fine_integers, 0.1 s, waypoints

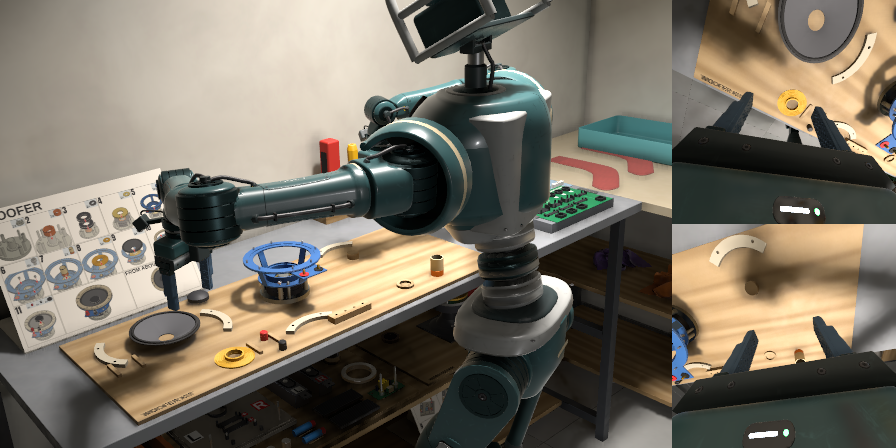R 379 -300 164, 1 -1 -100, -34 -94 1, 77. L 471 291 154, 3 -2 -100, -2 -100 2, 82. Base. Camera -466 1262 776, 50 -79 -36, -86 -51 -6
37929,-30047,16384,30856,-5382,237,7746,47092,29130,15427,31210,-326,511,8207,0,0,0

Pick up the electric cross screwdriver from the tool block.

42249,-33072,17648,30677,-5355,1505,7746,44940,24675,14631,30871,-1142,2085,8207,11,8,-4
